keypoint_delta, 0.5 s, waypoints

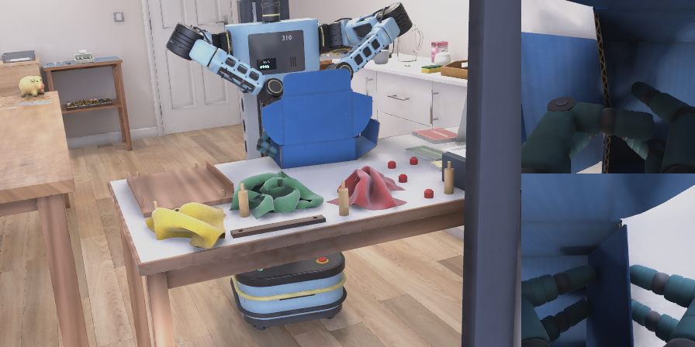R 30 466 1738, 8 80 -60, -99 -3 -17, 24, tips 19 -18 109, 19 22 109, -19 22 109, -19 -24 109. L 226 464 1807, 3 97 -22, -99 0 -17, 0, tips 18 30 131, 19 19 81, -19 -7 128, -19 7 128. Base. Camera 491, -2 28 96, 100 7 0

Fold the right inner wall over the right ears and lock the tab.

R490501500492497496519499501t500508497i500490495m500490495r500509495 L501503498500502504500502504t500500500i500500501m500510496r500491496 B500500500
